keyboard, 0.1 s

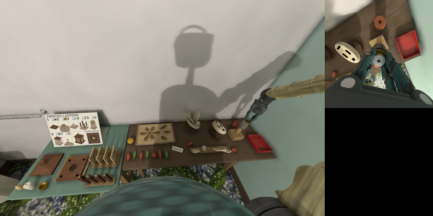R 691 655 569, 0 100 1, 77 1 -64, 26. Camera 918, 0 69 73, 100 0 0

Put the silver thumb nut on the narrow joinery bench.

> r2 q1 x10
